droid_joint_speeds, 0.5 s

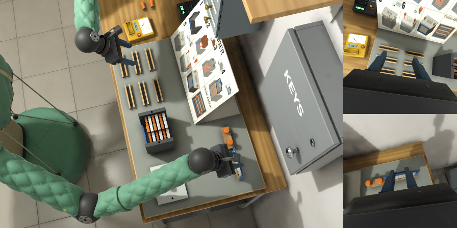R joints 46 27 -15 84 -148 79 5, 1027 -385 124, 69 9 -72, 13 -99 0, 27. L joints 98 38 -98 131 -126 91 101, 673 64 191, 63 8 -78, 12 -99 0, 69. Torso joints 662. Camera 796 -669 1499, 1 34 -94, 99 -11 -3

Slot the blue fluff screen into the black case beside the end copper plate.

[0.12, 0.01, 0.01, 0.08, 0.02, 0.19, 0.04, 0.82, 0.00, 0.00, 0.00, 0.00, 0.00, 0.00, 0.00, 0.37, 0.001]
